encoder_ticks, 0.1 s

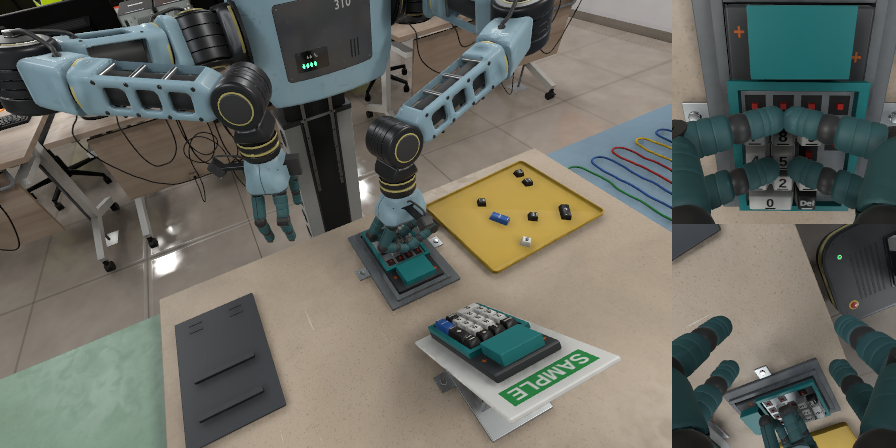R joints 117 63 -117 130 -83 80 88, 367 -216 135, 0 0 -100, -90 43 0, 70, tips 19 -43 131, 19 43 131, -19 43 131, -19 -43 131. L joints 88 10 -107 90 -101 72 -7, 455 -25 26, 16 0 -99, -1 -100 0, 0, tips 19 6 108, 19 -7 108, -19 -11 106, -19 10 107. Torso joints 700. Base. Camera 816 -248 543, -67 18 -72, 39 91 -13
3378,2769,714,3525,1108,2963,3053,70,19,-43,131,19,43,131,-19,43,131,-19,-43,131,3054,2164,836,3075,897,2865,1968,0,19,6,108,19,-7,108,-19,-11,106,-19,10,107,700,0,0,2048

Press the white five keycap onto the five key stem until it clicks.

3379,2767,716,3521,1112,2965,3050,70,19,-44,131,19,43,131,-19,43,131,-19,-43,131,3045,2162,824,3074,881,2853,1976,1,19,6,108,19,-5,107,-19,-6,108,-19,6,108,698,0,0,2048
